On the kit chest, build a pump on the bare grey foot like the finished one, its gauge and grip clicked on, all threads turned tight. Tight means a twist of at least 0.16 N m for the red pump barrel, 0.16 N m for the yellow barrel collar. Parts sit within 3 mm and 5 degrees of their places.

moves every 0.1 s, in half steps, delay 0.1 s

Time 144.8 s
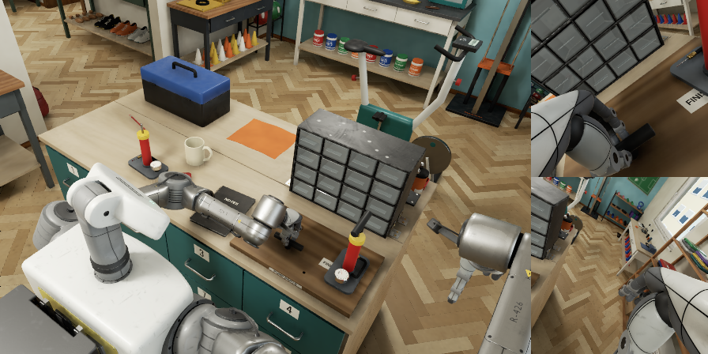C539 R615665374500600500581500558104t509490633i525612635m507613635r489613631e553629284 L533741465500600501443500418015t516465634i525434636m506434636r489455562e440709483

Lt501483495r500498499
Lt501483495
L496488498t501483495
L496470498t501483494
L489448503t501483494
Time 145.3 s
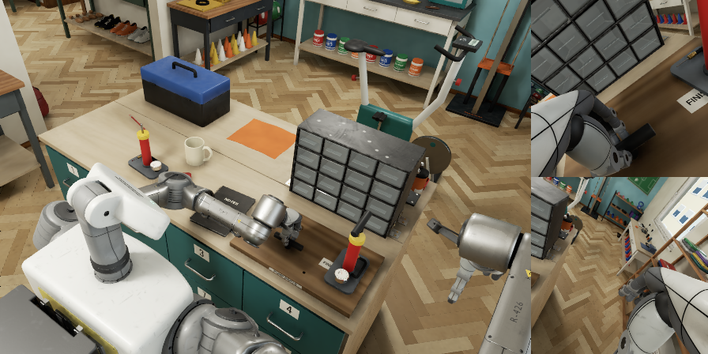C539 R615665375500600500581500558104t509490633i525612635m507613635r489613631e553629284 L533739465500600500443500418015t516465634i525434636m507434636r489453560e440708483

L480426512t501483494e497458519
L460424529t501483495e472434540
L436440548500502500500t501483495e439426556
L419458559t501483495e413434558
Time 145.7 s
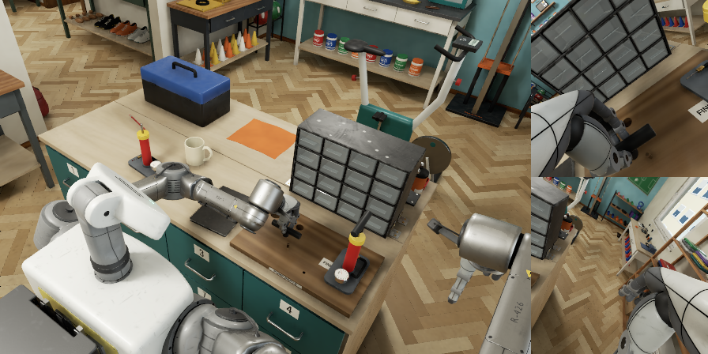C539 R615665374500600500581500558104t509490633i525612635m507613635r489613631e553629284 L529727468500600501443501418015t516465634i525434636m507434635r489453560e438700488

L412466564t501482495i499509497m499508497e405458547
L412468564t501482494e404476535
L413470562499502502500t501482494
L414470563t501482494
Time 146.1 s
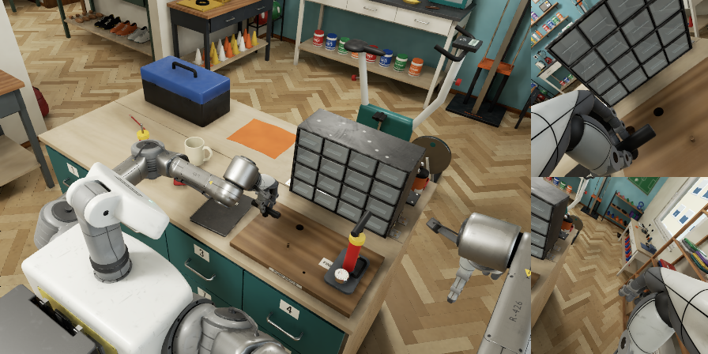C539 R614665375500600500581500559104t509490633i525612635m507613635r489613631e553629284 L511719482501600501442501418015t516465634i526434636m506434636r489453560e417690498

L413470565t501483494
L412470564500500500500t501483494
L412470564t501483494
L414470563500502500500t501483495e399474498
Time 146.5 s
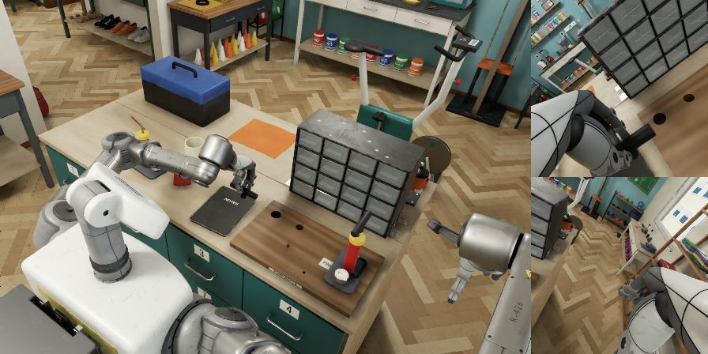C539 R615665375500600500581500558104t509490633i525612635m507613635r489613631e553629284 L490712498501600500441501419015t516465634i526434636m506434636r489453560e389686502

L414470563t501483495e402466493
L414470563t501483495e407478487
L414470563t501482495e415490482
L413472562t501482495
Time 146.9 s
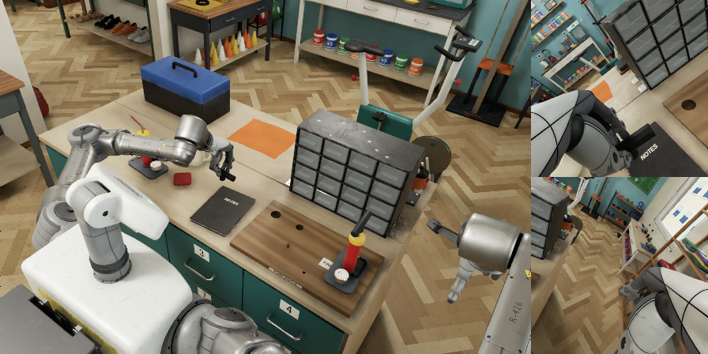C539 R615665374500600500581500558104t509490633i525612635m507613635r489613631e553629284 L472706512501600500440501420015t516465634i526434636m506434636r489453560e368681499

L413472562499502502500t501482494
L413470562t501482494
L414470563502500501500t501482494
L414470563502500501500t501483494
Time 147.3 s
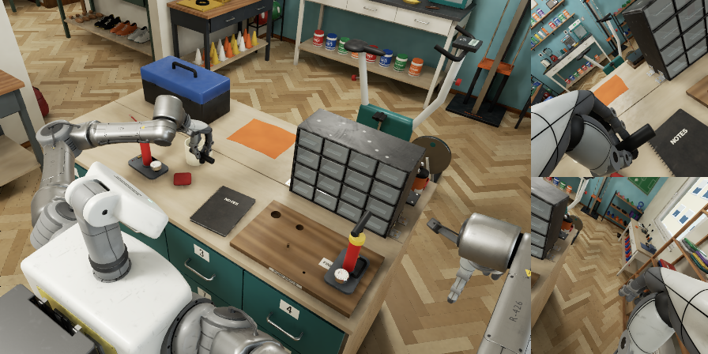C539 R615665375500600500581500558104t509490633i525612635m507613635r489613631e553629284 L453700526500600500440500420015t516465634i526434636m506434636r489453560e351675493

L413470562t501483494
L413470562t501483494
L414472563500502500500t501483494
L414470563t501483494
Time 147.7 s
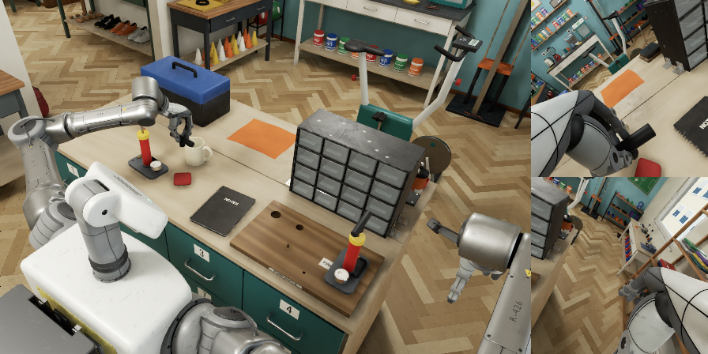C539 R614665375500600500581500558104t509490633i525612635m507613635r489613631e553629284 L435693540500600500439500421015t516465634i526434636m506434636r489453560e339668486

L415470562t501483495
L415470562503500499500t501483495
L415470562t500483495
L413470562502500501500t501482495
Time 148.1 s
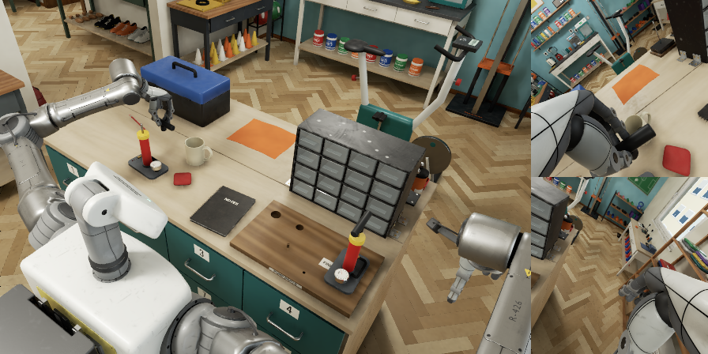C539 R614665375500600500581500558104t509490633i525612635m507613635r489613631e553629284 L416687554501600500438501421015t516465634i526434636m506434636r489453560e334664481

L415470562t500482495
L419480559502502501500t500482494
L424496555t500482494e506498506
L443516540t500482494e504502505
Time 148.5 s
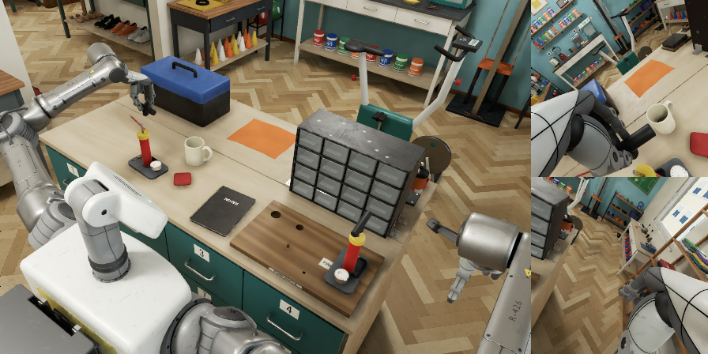C539 R614665375500600500581500558104t509490633i525612635m507613635r489613631e553629284 L398682568501600501437501422015t516465635i526434636m506434636r489453560e334663481

L469530520t500483494e501508503
L491528504t500483494e499510502
L499512497t500483494e501504503
L500500496500500500500t500483494
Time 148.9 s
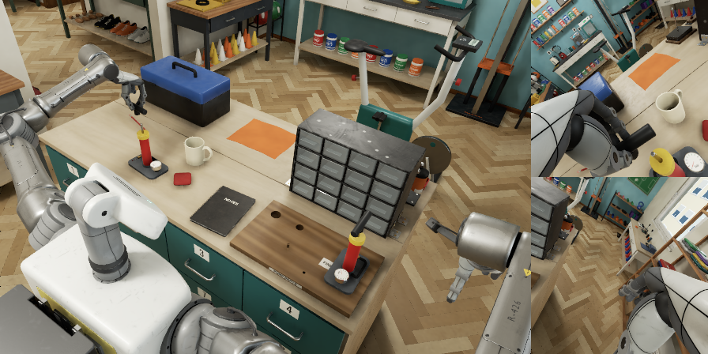C539 R614664375500600500581500558104t509490633i525612635m507613635r489613631e553629284 L393688572500600501437501422015t516465634i526434636m506434636r489453560e333664481

Lt500483495
Lt500483495
Lt500483495
Lt500482494
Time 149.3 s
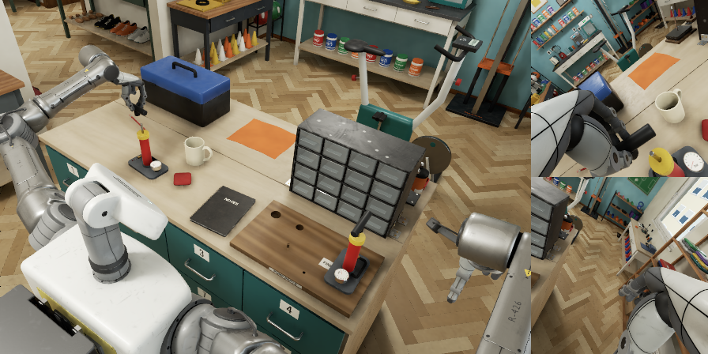C539 R614664375500600500581500558104t509490633i525612635m507613635r489613631e553629285 L393688572500600500437501422015t516465634i526434636m506434636r489453560e333664481

L502498496t500482494
Lt500482494
Lt500483494
Lt500483494
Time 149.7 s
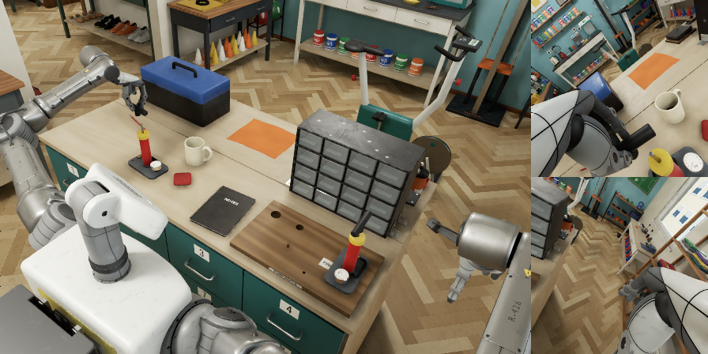C539 R614665375500600500581500558104t509490633i525612635m507613635r489613631e553629285 L393688572500600500437501422015t516465634i526434636m506434636r489453560e333664481

Lt500483495
L499500497t500483495
L506508489500502500500t500483495
L512516481t500482495
